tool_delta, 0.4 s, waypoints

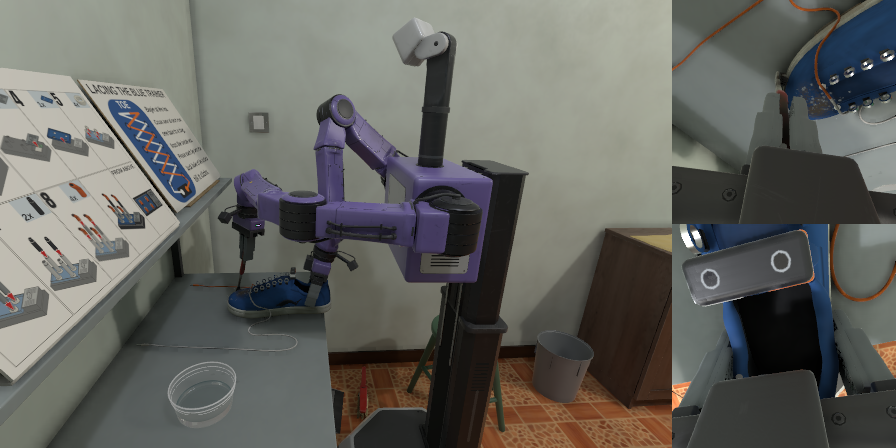R -61 526 927, -28 96 -2, -2 1 100, 73. L -254 421 967, -10 99 -2, 72 6 -69, 9. Base. Camera 567, 1 31 95, 100 -2 0

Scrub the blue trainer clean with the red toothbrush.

R501502505499500500490 L530521496488519561491
